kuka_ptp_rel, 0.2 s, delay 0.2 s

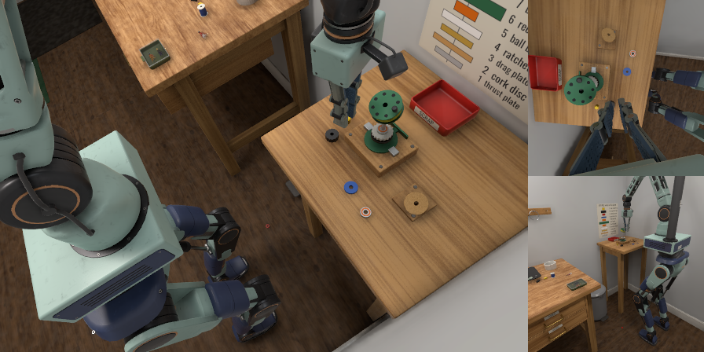R joints -1 23 -11 110 6 48 56, 475 -61 984, 0 0 -100, -93 -37 0, 14. Torso joints 382. Base. Camera 243 -357 1479, 8 48 -87, 85 -50 -19

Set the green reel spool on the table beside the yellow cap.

PTP_REL {A1 -0.08, A2 -2.26, A3 -0.26, A4 -1.21, A5 -0.34, A6 2.94, A7 0.13}
GRIP(54.4)
